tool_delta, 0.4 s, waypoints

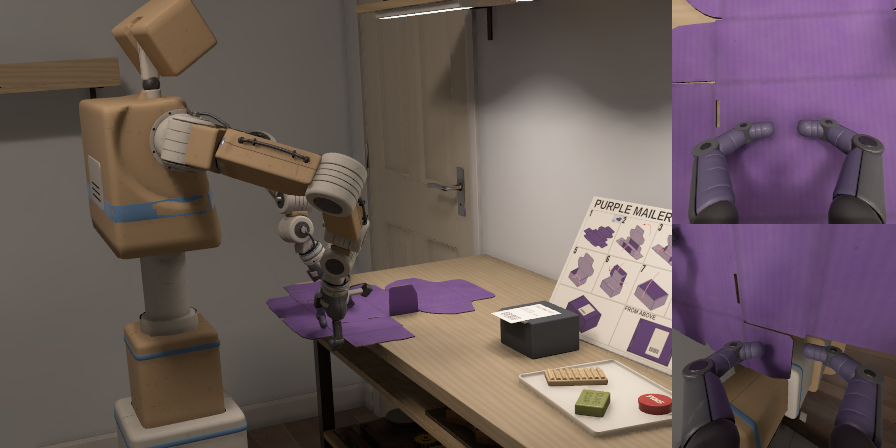R -58 621 1884, -17 87 47, 29 50 -82, 40, tips 0 -29 130, 0 28 130. L -9 618 2113, 48 86 16, 32 -1 -95, 23, tips 0 22 125, 0 -17 126. Base. Camera 1458, -1 19 98, 100 6 0

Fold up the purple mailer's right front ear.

R502461497489500500500t500500501i500499500 L494496507501500501510t500503504i500493505 B500500500
